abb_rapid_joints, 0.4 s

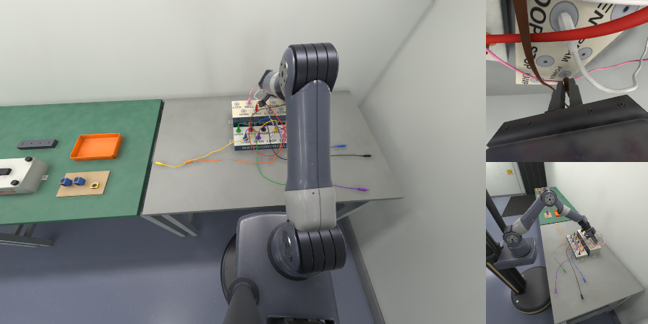R joints -8 57 67 -55 39 89, 716 -28 126, 49 -45 -74, 68 74 0, 11. Torso joints 531. Base. Camera 7 156 740, 50 1 -87, 3 -100 0
MoveAbsJ [-7.6,57.3,67.4,-54.6,39.0,89.2], vmax, fine, tool0;
g_MoveTo 10.6;
Set_torso [531.3];
Set_base [0.0,0.0,0.0];

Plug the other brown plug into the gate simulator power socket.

MoveAbsJ [-7.4,59.4,67.2,-55.8,37.8,91.0], vmax, fine, tool0;
g_MoveTo 0.0;
Set_base [-0.1,0.0,0.0];
